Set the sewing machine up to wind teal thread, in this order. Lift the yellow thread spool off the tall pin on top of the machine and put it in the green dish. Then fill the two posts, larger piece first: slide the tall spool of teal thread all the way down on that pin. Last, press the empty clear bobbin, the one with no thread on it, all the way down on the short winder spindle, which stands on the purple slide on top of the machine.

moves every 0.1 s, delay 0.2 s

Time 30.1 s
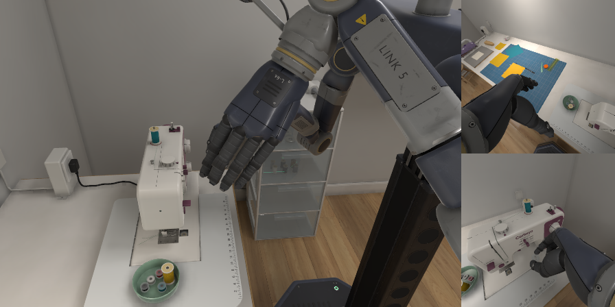C533 R488625441457578455428500569007t516530624i516560626m507545563r490543556l478542551e571637488 L501563351475591533550483585096t515512623i521394624m504394625r487393622l472396602e566554304

R484480547500505500500m500499503l501499503
R481481545500504500500i501494498m500500502r500499502e479490522
R475483542501504500500
R470485537501504500500
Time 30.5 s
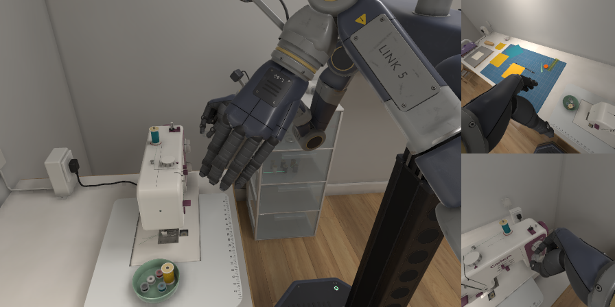C533 R481616462454578458433500575007t516530624i515561626m507544566r490542559l479541553e566636492 L501563351475591533550483585096t515512623i521394624m504394625r487393622l472396602e566554304

R467489523500504501500
R466494509500503501500
R474499499t501507498m500500501
R484501494500501500500t501508498i501493498
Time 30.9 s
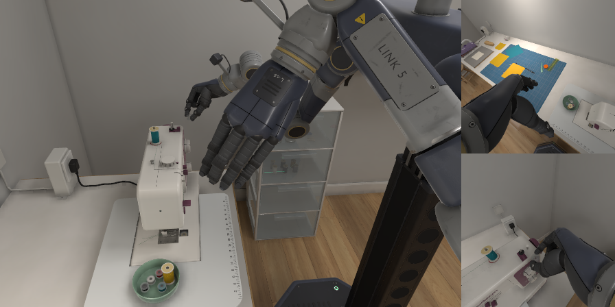C533 R467611475452579461437500578007t516530625i516560626m507544567r490541560l479541554e555630501 L501563351475591533550483585096t515512623i521394624m504394625r487393622l472396602e566554304

R493500495t501507498i501494498m499500500
R499499499t500505499
hold
Ri501495499
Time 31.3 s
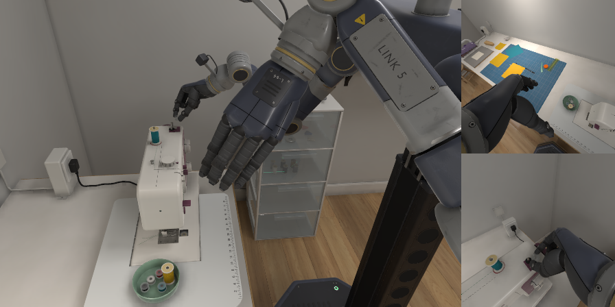C533 R460611473452579462438500579007t516530624i516560626m506544567r490541560l479541554e549627502 L501563351475591533550483585096t515512623i521394624m504394625r487393622l472396602e566554304

R500500500m501500501
R496501497
R492502494e492495502
R490503492500500499500
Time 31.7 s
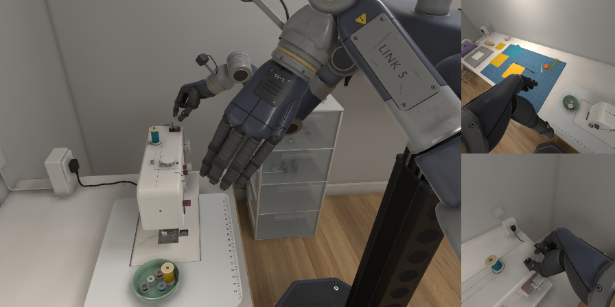C533 R460612473451579462438500579007t516530625i516561626m506544567r490541560l479541554e549627502 L501563351475591533550483585096t515512623i521394624m504394625r487393622l472396602e566554304

R491503493
R495504496
R499505499
R501505500
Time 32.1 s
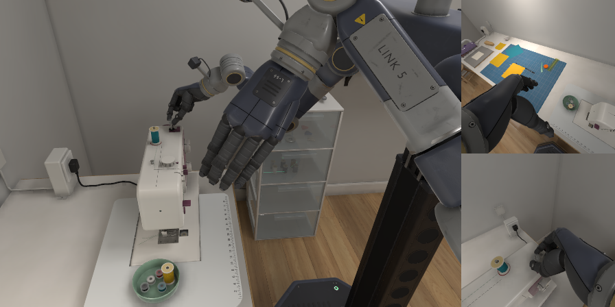C533 R455613470452579462438501579007t516530625i516561626m507544568r490541560l479541554e545625502 L501563351475591533550483585096t515512623i521394624m504394625r487393622l472396602e566554304

R501505500
R501506500
R501507501
R501507501
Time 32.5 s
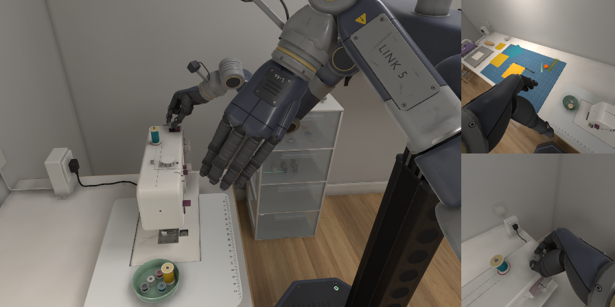C533 R455616470452579462438501579007t516530625i516561626m507544568r490541560l479541554e546626501 L501563351475591533550483585096t515512623i521394624m504394625r487393622l472396602e566554304

R501506501
R501503501
R501502500500500499500t500506498i500494498
R501502500t500508498i501493498m500500499
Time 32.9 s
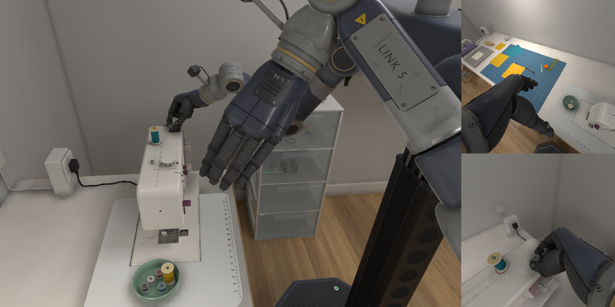C533 R455618470452579462438500579007t516530625i516560626m507544568r490541560l479541554e549627501 L501563351475591533550483585096t515512623i521394624m504394625r487393622l472396602e566554304

Ri501492498m500500498r500501499l500500499
Rt499509498i501491498m500500497r500501498
Rt500507498i501493498m500500498
Rt500502499i500498499m500500501r500499500
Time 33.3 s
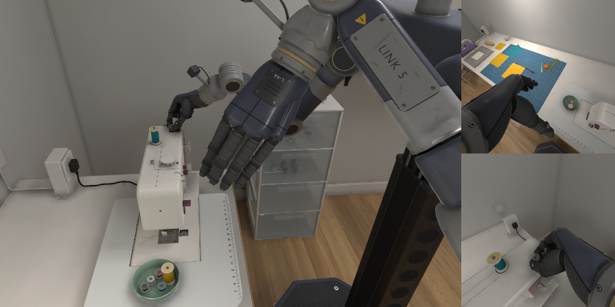C533 R455618470453579462438501579007t517530624i516560626m507544567r490542559l479541554e548627501 L501563351475591533550483585096t515512623i521394624m504394625r487393622l472396602e566554304

R501500501t500499500i500501500r500499501l500500501
Rt500498500i500502500
Rt500497500i500503500r500500501
Rt500496500i500504500
Rt499493500i499509500m500499503r500500502l500500502
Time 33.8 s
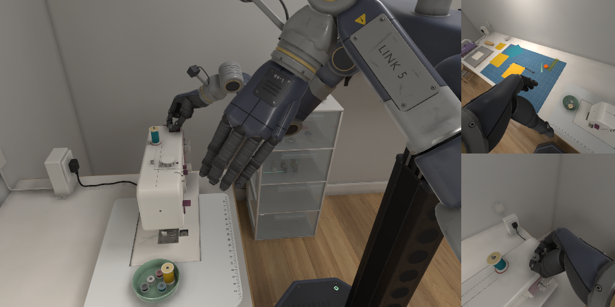C533 R455619470453580462438501579009t517529624i516562626m507544567r490541559l478541554e548627501 L501563351475591533550483585096t515512623i521394624m504394625r487393622l472396602e566554304

Rt499496500i499507500m499499505r500499505
Rt499498500m499500505
Rt499500500m500499503r500499503l500500502
Rm500500502r500500502
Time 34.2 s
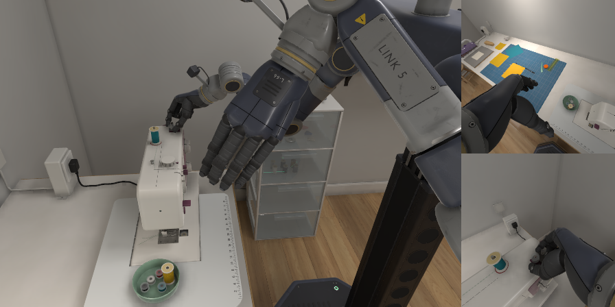C533 R455619470453580462438501579018t516523624i515569626m507543570r490541562l478541556e548627501 L501563351475591533550483585096t515512623i521394624m504394625r487393622l472396602e566554304

Rm500500502
R501498500l501498502
R502491500
R503483502l500499501
R507478505l500500501
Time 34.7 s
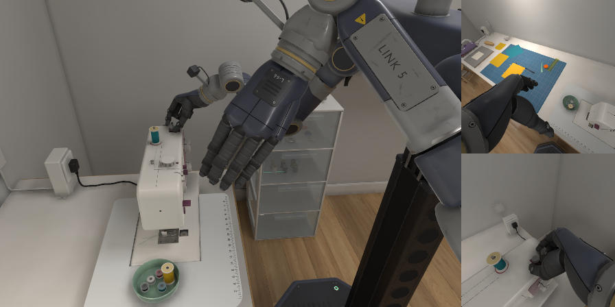C533 R455618470453580462438501579019t515523624i515571626m506543574r490540565l478540558e548627501 L501563351475591533550483585096t515512623i521394624m504394625r487393622l472396602e566554304

R513475509e492491509
R521474516
R528475521
R533476524
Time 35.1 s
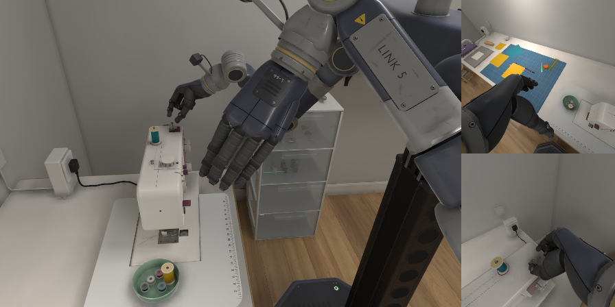C533 R458610472453580462439501579019t515523624i515571626m506543574r491540566l478539559e544624503 L501563351475591533550483585096t515512623i521394624m504394625r487393622l472396602e566554304

R533476525
R529478522
R525481518e500493513
R518487513e500494511
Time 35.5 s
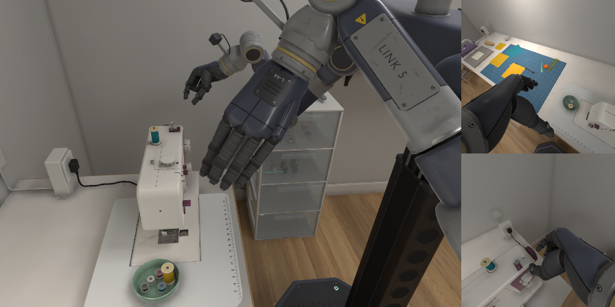C533 R471599482453579462438501579019t515523624i515571626m506543574r491540566l479539560e546623507 L501563351475591533550483585096t515512623i521394624m504394625r487393622l472396602e566554304

R512492509
R506496505
hold
R501499500
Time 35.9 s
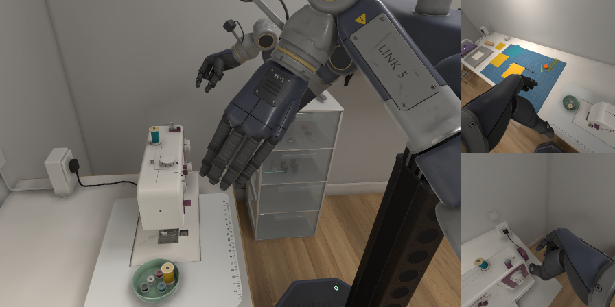C533 R478593487453579462438501579019t515523624i515571626m506543574r491540566l479539560e546621511 L501563351475591533550483585096t515512623i521394624m504394625r487393622l472396602e566554304

hold
hold
hold
hold
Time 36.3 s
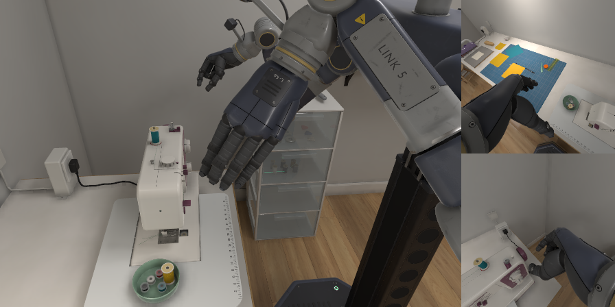C533 R479592488453580462438501579019t515523624i515571626m506543574r491540566l479539560e546621512 L501563351475591533550483585096t515512623i521394624m504394625r487393622l472396602e566554304

hold
hold
hold
hold
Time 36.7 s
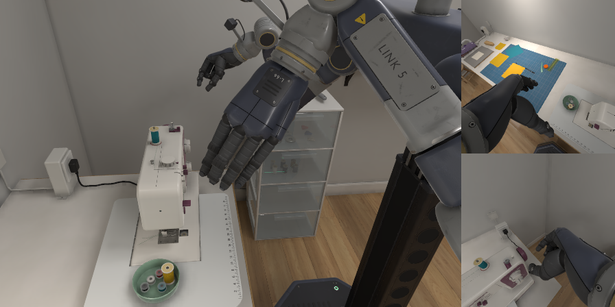C533 R479592488453580462438501579019t515523624i515571626m506543574r491540566l479539560e546621512 L501563351475591533550483585096t515512623i521394624m504394625r487393622l472396602e566554304

hold
hold
hold
hold
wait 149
done
